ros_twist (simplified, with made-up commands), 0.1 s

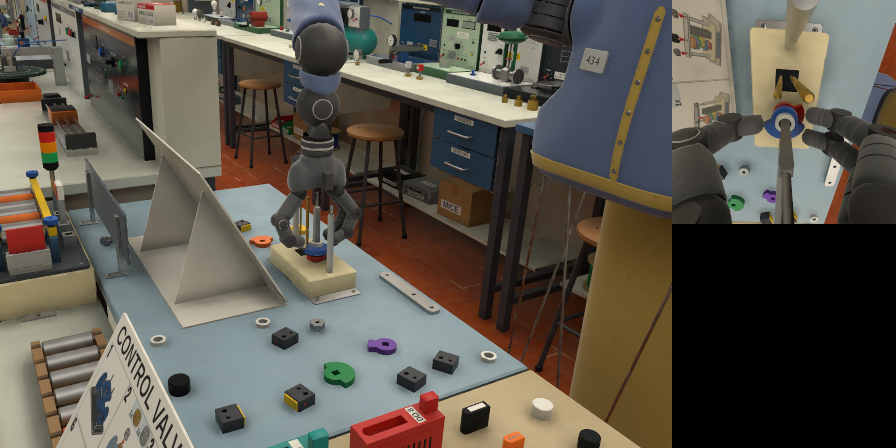R 668 -202 77, -1 0 -100, -100 1 1, 48, tips 0 -36 159, 15 35 160, -15 34 160. Base. Camera 1208 801 567, -47 -80 -37, -87 49 3

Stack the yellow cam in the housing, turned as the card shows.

twist: {linear: {x: 0.002, y: 0.002, z: 0.035}, angular: {x: 0.00, y: 0.00, z: 0.00}}
gripper: {position: 0.048}
thumb: {thumb_x: 0.000, thumb_y: 0.000, thumb_z: 0.000}
index: {index_x: 0.000, index_y: 0.000, index_z: 0.000}
middle: {middle_x: 0.000, middle_y: 0.000, middle_z: 0.000}
cmd_vel: {linear: {x: 0.000, y: 0.000}, angular: {z: 0.00}}
